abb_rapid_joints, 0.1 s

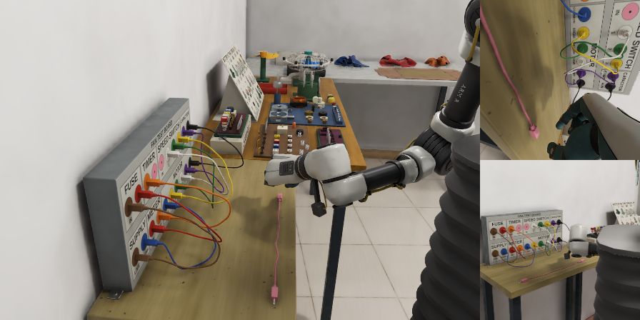R joints -13 17 103 -43 -81 23, 290 -474 50, -39 -66 -64, 86 -52 0, 12, tips 16 28 124, 15 66 126, 7 44 74, -10 40 66, -22 39 60. Torso joints 396. Base. Camera 752 303 532, -37 -83 -42, -91 41 0
MoveAbsJ [-13.1,17.1,103.2,-42.6,-81.1,23.1], vmax, fine, tool0;
g_MoveTo 12.2;
Set_thumb [15.6,28.0,124.4];
Set_index [15.1,66.4,125.8];
Set_middle [6.5,43.9,74.2];
Set_ring [-9.7,40.4,65.8];
Set_little [-21.6,39.3,59.5];
Set_torso [396.1];
Set_base [0.0,0.0,0.0];

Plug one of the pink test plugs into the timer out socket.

MoveAbsJ [-13.4,17.1,100.7,-42.9,-79.1,25.1], vmax, fine, tool0;
g_MoveTo 12.1;
Set_thumb [15.6,28.0,123.9];
Set_index [15.5,66.7,125.2];
Set_middle [6.5,44.0,74.3];
Set_ring [-9.7,40.4,65.7];
Set_little [-21.3,39.1,58.9];
Set_base [0.1,-0.1,0.0];
